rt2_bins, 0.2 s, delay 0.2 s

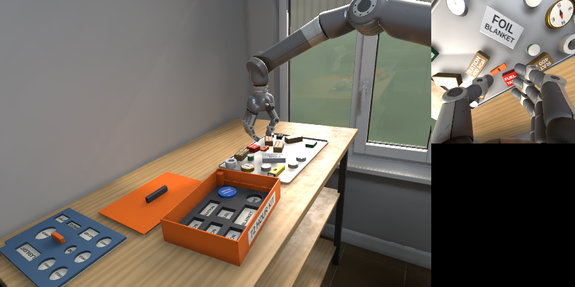R 780 -176 94, 3 -5 -100, 65 76 -1, 40, tips 0 -33 176, 30 31 178, 0 31 178, -30 31 178. Base. Camera 260 825 484, 57 -74 -35, -81 -58 -9

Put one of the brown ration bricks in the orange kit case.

0 133 100 122 128 127 102 186 128 128 128 128 128 128 128 128 128 128 128 128 128 128 128
